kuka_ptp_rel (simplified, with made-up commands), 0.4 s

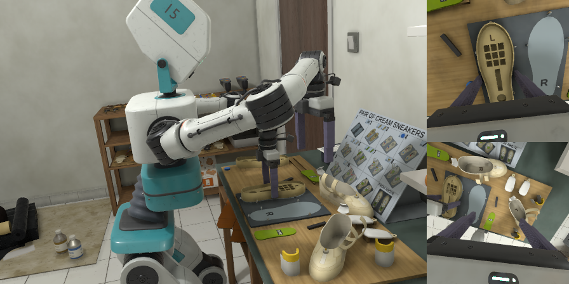R joints 114 39 -94 93 -71 100 -137, 468 -192 273, 0 0 -100, 20 -98 0, 128. L joints 83 29 -95 108 82 -84 81, 399 81 44, 0 -1 -100, 2 -100 1, 95. Torso joints 256. Base. Camera 83 -1161 635, 9 95 -29, 99 -12 -10

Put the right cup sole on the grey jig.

R: PTP_REL {A1 -2.99, A2 4.90, A3 -1.14, A4 5.63, A5 -2.98, A6 -2.95, A7 0.01}
L: PTP_REL {A1 2.93, A2 5.57, A3 2.95, A4 2.96, A5 3.79, A6 -3.13, A7 -4.57}
